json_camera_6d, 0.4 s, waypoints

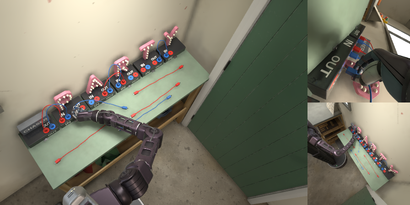R -414 38 1432, -65 -57 51, -76 51 -40, 8, tips 13 28 104, 20 50 105, 6 46 105, -9 36 47, -18 35 43. Base. Camera 2285, 11 -41 -90
{"arm": {"position": [-0.414, 0.038, 1.432], "rotation": [0.030, 0.648, 0.761, -0.762, 0.508, -0.402], "gripper": 0.008, "thumb": [0.013, 0.028, 0.104], "index": [0.020, 0.050, 0.105], "middle": [0.006, 0.046, 0.105], "ring": [-0.009, 0.036, 0.047], "little": [-0.018, 0.035, 0.043]}, "base": [0.000, 0.000, 0.000]}

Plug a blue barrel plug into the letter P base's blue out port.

{"arm": {"position": [-0.415, 0.043, 1.442], "rotation": [0.027, 0.637, 0.770, -0.772, 0.503, -0.389], "gripper": 0.000, "thumb": [0.014, 0.040, 0.100], "index": [0.019, 0.045, 0.103], "middle": [0.005, 0.040, 0.102], "ring": [-0.009, 0.035, 0.047], "little": [-0.018, 0.034, 0.044]}, "base": [0.000, 0.000, 0.000]}
